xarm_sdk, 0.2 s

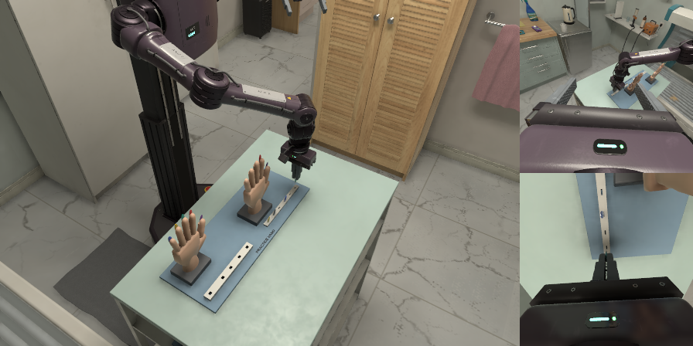R 558 -71 81, 0 0 -100, -100 3 0, 2. L 416 219 518, 64 -65 -41, -69 -72 5, 110. Base. Camera 968 -987 1107, -36 60 -71, 86 52 0
right.set_servo_cartesian([558.5, -71.4, 81.3, -180.0, -0.1, -91.6])
right.set_gripper_position(15)
left.set_servo_cartesian([415.8, 218.5, 517.9, 173.2, -65.7, -37.6])
left.set_gripper_position(850)
base.move(0.0, 0.0, 0.0)

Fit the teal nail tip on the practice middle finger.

right.set_servo_cartesian([559.0, -71.4, 81.8, -180.0, -0.1, -91.6])
right.set_gripper_position(0)
left.set_servo_cartesian([415.9, 218.4, 517.9, 173.3, -65.6, -37.7])
base.move(0.0, 0.1, 0.0)
